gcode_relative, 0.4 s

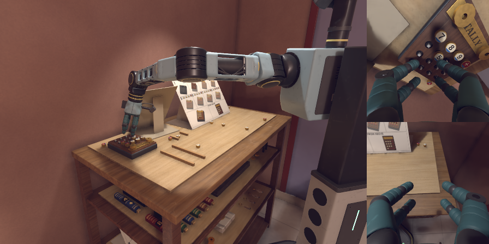R 481 -191 149, 65 46 -61, 58 -82 0, 49, tips 19 -32 131, 19 32 131, -19 32 131, -19 -32 131. L 310 713 82, 4 25 -97, -99 16 0, 29, tips 19 22 131, 19 -23 131, -19 -22 131, -19 21 131. Base. Camera -587 682 418, 92 -21 -33, -23 -97 0

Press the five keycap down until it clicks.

T1 G91 G1 X-0.5 Y-0.6 Z0.2 A0.0 B0.0 C0.0 S48.1
T2 G91 G1 X0.6 Y1.5 Z-21.0 A-0.1 B0.1 C0.0 S28.1
